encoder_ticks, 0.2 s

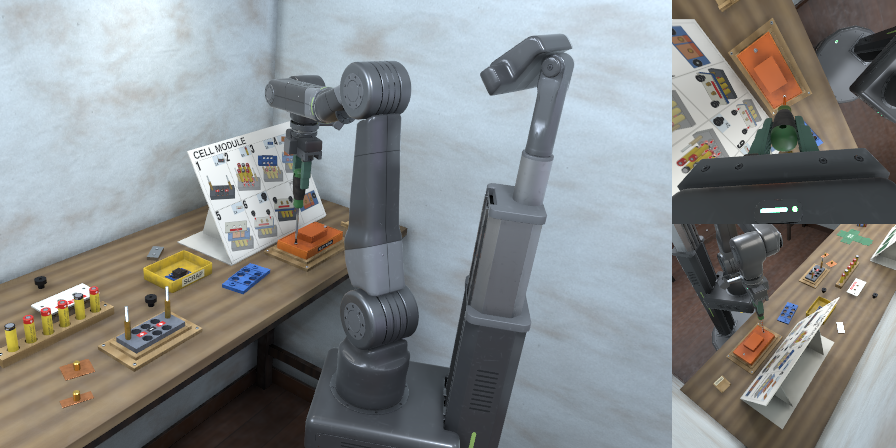R joints 48 19 77 0 84 -87, 311 -375 1032, 0 0 -100, -63 77 0, 31. Torso joints 342. Base. Camera 15 1059 1587, 12 -90 -41, -98 -17 8
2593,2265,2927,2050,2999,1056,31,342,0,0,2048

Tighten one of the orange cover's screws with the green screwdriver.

2593,2263,2934,2049,2993,1352,22,342,0,0,2048
